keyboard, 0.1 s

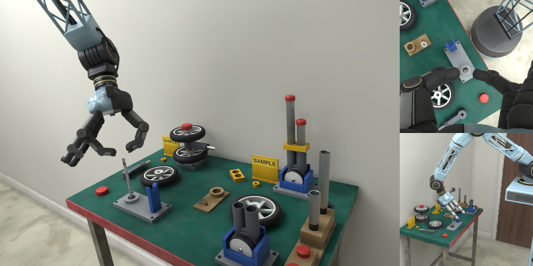R -230 266 664, 18 86 -47, -94 1 -34, 24, tips 0 -25 158, 30 124 157, 0 22 160, -30 122 159. Camera 420, -4 33 94, 99 11 0

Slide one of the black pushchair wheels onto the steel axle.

> d1 i7 e2 j2
